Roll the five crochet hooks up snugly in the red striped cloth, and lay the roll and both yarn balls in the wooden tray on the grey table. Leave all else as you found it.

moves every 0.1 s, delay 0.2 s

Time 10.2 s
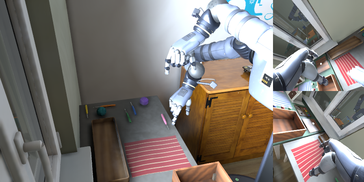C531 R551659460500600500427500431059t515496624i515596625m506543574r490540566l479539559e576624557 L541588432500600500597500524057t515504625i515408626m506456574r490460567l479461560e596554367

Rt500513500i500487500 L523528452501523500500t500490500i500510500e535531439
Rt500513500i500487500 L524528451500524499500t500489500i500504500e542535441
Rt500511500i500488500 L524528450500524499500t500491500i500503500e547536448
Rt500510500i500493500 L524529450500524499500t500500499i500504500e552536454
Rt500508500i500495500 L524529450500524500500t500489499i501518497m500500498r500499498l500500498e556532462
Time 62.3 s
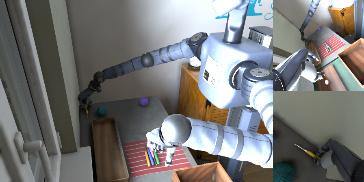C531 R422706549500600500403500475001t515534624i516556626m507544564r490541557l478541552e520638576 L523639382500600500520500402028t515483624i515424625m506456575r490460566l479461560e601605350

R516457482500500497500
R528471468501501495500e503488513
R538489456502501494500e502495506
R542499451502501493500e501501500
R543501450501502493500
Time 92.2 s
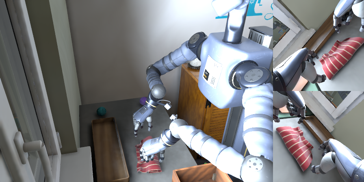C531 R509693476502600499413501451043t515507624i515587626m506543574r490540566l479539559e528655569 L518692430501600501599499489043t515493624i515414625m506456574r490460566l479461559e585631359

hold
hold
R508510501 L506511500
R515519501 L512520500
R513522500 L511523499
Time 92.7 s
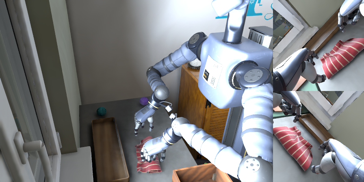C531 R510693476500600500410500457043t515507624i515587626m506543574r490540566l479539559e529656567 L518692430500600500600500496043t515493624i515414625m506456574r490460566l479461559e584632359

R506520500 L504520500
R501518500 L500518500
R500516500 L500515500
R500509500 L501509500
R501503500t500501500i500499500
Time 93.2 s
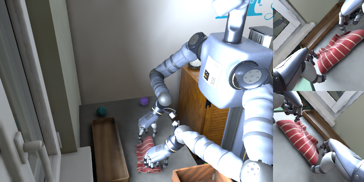C531 R515703476500600500410500457043t515507624i515587626m506543574r490540566l479539559e533661568 L522703429500600500600500496043t515493624i515414625m506456574r490460566l479461559e587636360

Rt500506500i500494500m500500499r500500499l500500499
Rt501512500i501488500m500500497r500500497l500500497
Rt501513499i501487499l501500497
Rm500500497r500500497
Rt500506499i500494499m500500497r500500497l501501498
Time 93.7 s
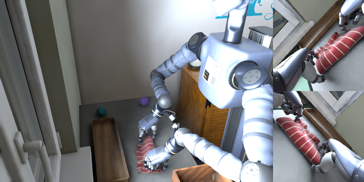C531 R515706476500600500410500457035t515512625i515581626m506543573r490540565l479539558e534661568 L522705429500600500600500496043t515493624i515414625m506456574r490460566l479461559e587637360

Rt500507499i500494499m500500497l500500498 L500500500t500495500i500506500
R500502500t500510499i500490499m500500497r500500497l500500498 L500502500
R500503500t500510499i501491499m500500497r500500497l500500498 L500504500i500506500
R500503500t500509499i501492499m500500497l500501498 Lt500496500i500505500
R500501500t500508499i501493499m500500497r500501497l500501498 Li500505500
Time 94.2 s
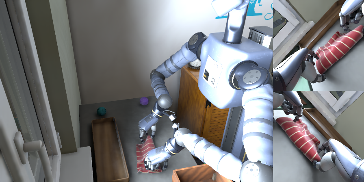C531 R515706476500600500410500457015t516525623i516567624m506543568r490540561l479539555e534661568 L522706429500600500600500496038t515490624i515418625m506456574r490460566l479461559e587637361

Rt500506499i500493499l500501498 Lt500496500i500505500
Rt500505499i500494499m500501498 Lt500496500i500505500
Rt500505499i500495499r500501499l500501499 Lt500496500i500505500
Rt500505499i500495499 Lt500496500i500505500
Rm500501499r499501499 Lt500496500i500505500
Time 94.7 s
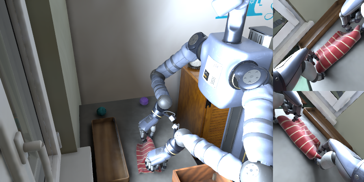C531 R515707476500600500410500457000t516537622i517557623m506543564r490541557l478541552e535661568 L522706429500600500600500496030t515485624i515424625m506456574r490460566l479461559e587638361

Rt500504499i500496499r499501499 Lt500496500i500505500
Ri501495499 Lt500496500i500505500
Rt501505499r500501499 Lt500496500i500505500
Lt500496500i500505500
Ri501494498 Lt500496500i500505500
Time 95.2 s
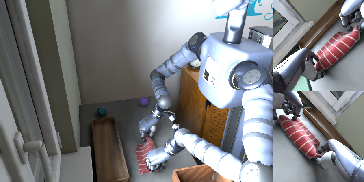C531 R515706476500600500410500457000t516539622i517555623m506545562r490542556l478541551e535661568 L522706429500600500600500496021t515479624i515430625m506457574r490460566l479461559e587638361

Rt500506498 Lt500496500i500506500
Lt500496500i501506500
L500501500t500496500i501506500
Lt500496500i501507500
Lt500496500i501506500
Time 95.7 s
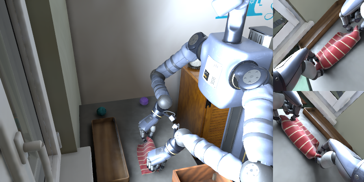C531 R515706476500600500410500457000t516539622i517554623m506545562r490543556l478542551e535661568 L522706429500600500600500496012t515474624i515436626m506457574r490460566l479461559e587638361

Lt500496500i501507500
Lt500495500i501507499
Lt500495500i501507499
Lt500495500i501507499
Lt499495500i500505499
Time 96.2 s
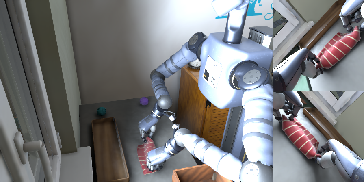C531 R515706476500600500410500457000t516539622i517554623m506545562r490543556l478542551e535661568 L522706429500600500600500496002t515468624i517444626m506457574r490460566l479461559e587638361

Lt499495500i500505499
Lt499494500
Lt500495499
Lt501490497i502510497m500500498r500500499l500500499
Lt501485494i503516494m500500497r500500497l500500497
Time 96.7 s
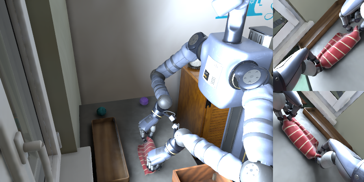C531 R515706476500600500410500457000t516539622i517554623m506545562r490543556l478542551e535661568 L522706430500600500600500496000t515464625i516448626m506456574r490460566l479461559e587638361

Lt501484494i503517493m500500497
Lm500500497r500500497
Lm500500497r500500497l501499498
Lm500500497l501499498
Lm500500497r500500497l501499498
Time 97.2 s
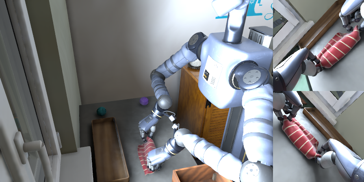C531 R515706476500600500410500457000t516539622i517554623m506545562r490543556l478542551e535661568 L522706429500600500600500496000t516463625i519449626m506456570r490460563l479461557e587638361

Lm500500497r500500497l500500498
Lm500500497l500500498
Lm500500497r500499497l500500498
Lm500500497l500499498
Lm500499498
Lr499499499
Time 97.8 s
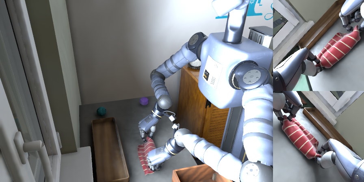C531 R515706476500600500410500457000t516539622i517554623m506545562r490543556l478542551e535661568 L522706429500600500600500496000t516463625i519449626m506456565r491460558l479460553e587638361

Lm500499499l500499499
Lr499499499
Lr500499499
hold
R500496500 L499497500
R500487500e493494499 L499487501r500499500
R499476499 L498476501
R496467498 L496467500e494484495
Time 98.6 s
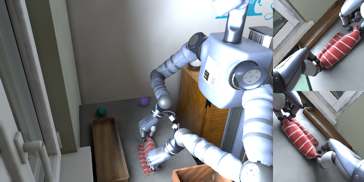C531 R515706476500600500410500457000t516539622i517554623m506545562r490543556l478542551e534661568 L522706429501600500600499496000t516463625i519449626m506455563r490458556l478458551e587638361

R490465496 L490465498e491481495
R478470494 L479470495
R468480491500499499500 L468479492
R462490490 L462489490
R460497490 L459496490500499500500
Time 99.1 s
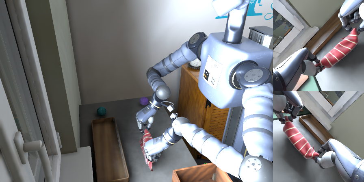C531 R510690474500600500410500457000t516540622i517554623m506545562r490543556l478542551e528656565 L517690429500600500600500496000t516463625i519449626m506455563r490457556l478458551e584630359

R460500490 L460501490
R461503491e490491490 L462503491
R463507492500499501500e491492490 L464506492
R465510493e494495490 L466510493
R468513494e496498490 L469513494
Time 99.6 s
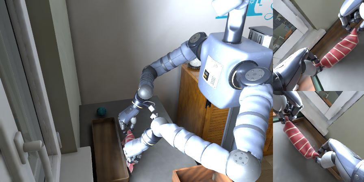C531 R489688469501600500410501456000t516540622i517554623m506545562r490543556l478542551e521651560 L496688423501600500600499497000t516463625i519449626m506455563r490457556l478458551e574629363

R471515495 L471515495
R473516496 L473516495
R474516496 L474516496e485504513
R476517497 L477516496e486504513
R480516497 L480516497e488505513
